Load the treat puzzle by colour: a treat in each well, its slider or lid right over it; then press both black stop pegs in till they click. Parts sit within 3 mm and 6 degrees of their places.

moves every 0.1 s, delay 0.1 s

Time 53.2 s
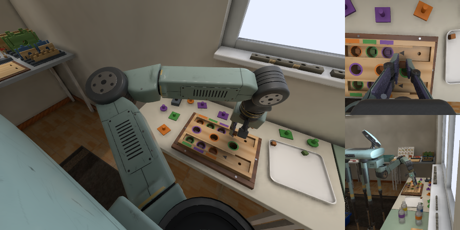C547 R558607327513596523587500451015e463555318

R460511504
R473520503
R487520501
R496515500
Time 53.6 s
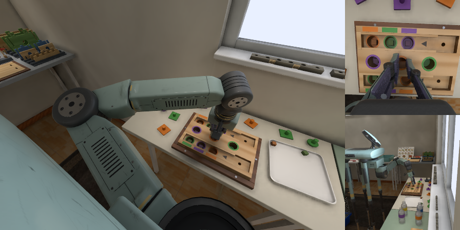C547 R543613328513597522587500451015e447562308

R500508500
R501503500
hold
hold
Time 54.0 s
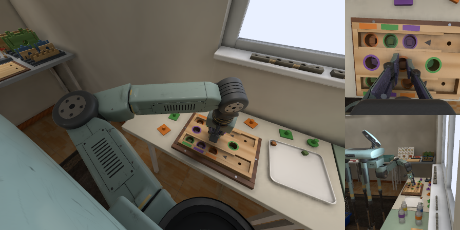C547 R543616328512597522587500451015e446564307

R500500500500500500509
hold
hold
hold
hold
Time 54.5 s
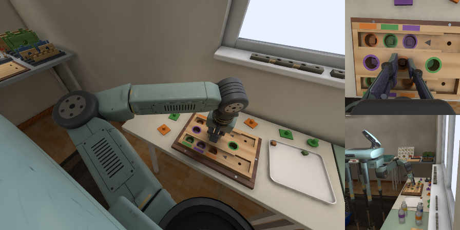C547 R543616328512597522587500451024e446564307

hold
R501493500
R505487500
R520488500498499501500
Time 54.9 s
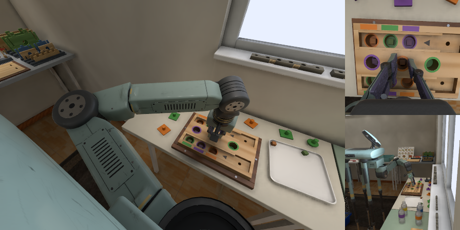C547 R543614328512597522587500451024e446563307

R536493499496497502500
R546497498495496503500
R549499498495495503500
R550500498495495502500
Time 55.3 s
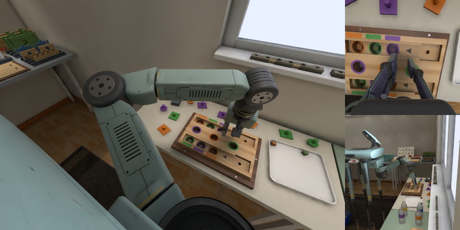C547 R556611328509598518589501454024e461557317

R551500498495496502500
R551500498495496502500
R551500497494495501500
R551500498494495501500
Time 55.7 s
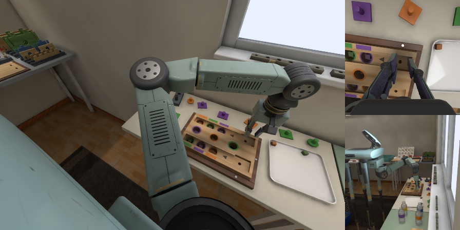C547 R581611326503600509592501461024e486554327

R549501498495496501500
R545506498496496501500
R539513498496496501500
R526518499497498500500
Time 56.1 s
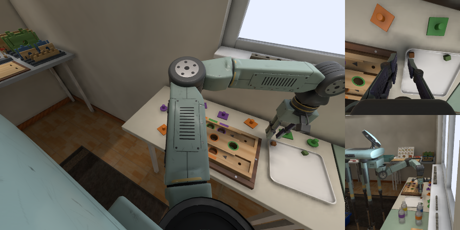C547 R602613325500600502595501467024e509555330

R511519500
R501512501
hold
hold
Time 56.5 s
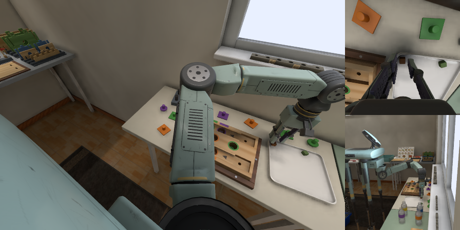C547 R607619325500600500595500468024e517559331

hold
R500506500500499500500
R500512501
R500511501
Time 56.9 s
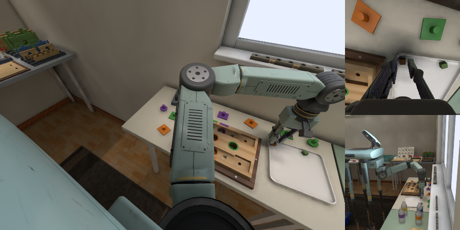C547 R606621325500600500595500469024e516559331

R500506500500500500489
R500503500
hold
hold
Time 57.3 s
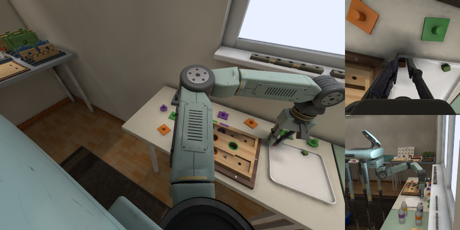C547 R607623325500600500595500469018e516561331

hold
hold
R500494500500500500497
R499485500
R498472500
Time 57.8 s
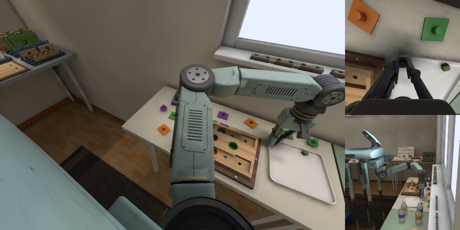C547 R606621325500600500595500469015e516560331

R496463499
R485457498
R472459496
R458470493500504500500
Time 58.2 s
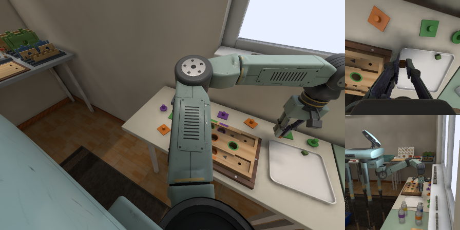C547 R602605324500600500595500469015e513553329

R450485491500507500500
R445495491499507501500
R444499491499506501500
R444501491499506501500
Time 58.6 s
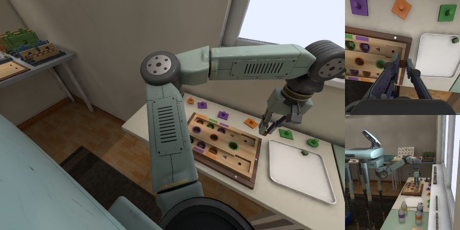C547 R580599321500600500592500461015e494550327

R443501490499506501500
R443501490500506501500
R445504491500506501500
R449515492499505501500e449506471
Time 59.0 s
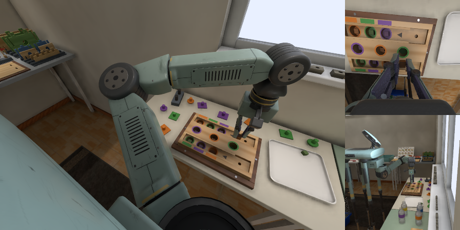C547 R556599318500600501588500453015e470554321

R456527493499504501500e455505470
R472533495499503501500
R487533498
R497526499
